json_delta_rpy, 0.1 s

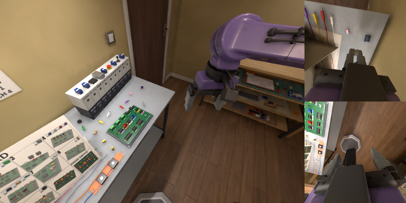R 382 -185 1241, 0 0 -100, 0 -100 0, 94. L 219 751 1012, 5 -8 -100, 60 80 -3, 15. Base. Camera 130 -3 1544, 68 -3 -74, -5 -100 0

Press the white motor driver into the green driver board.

{"left": {"position": {"x": 12.1, "y": -16.4, "z": 12.8}, "rotation": {"roll": 0.1, "pitch": -0.1, "yaw": -4.2}, "grip": 0.00}}
